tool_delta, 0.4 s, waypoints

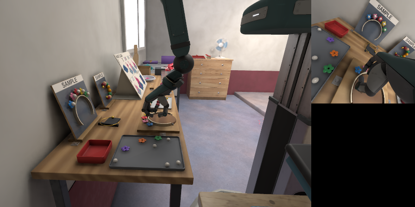R 4 283 615, 7 99 -11, -97 10 22, 8, tips 18 30 106, 18 63 108, 6 43 74. Base. Camera 327, 0 34 94, 100 -1 0

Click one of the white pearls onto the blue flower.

R583440518488488452501t500500500i500501500m500500501 B500500500
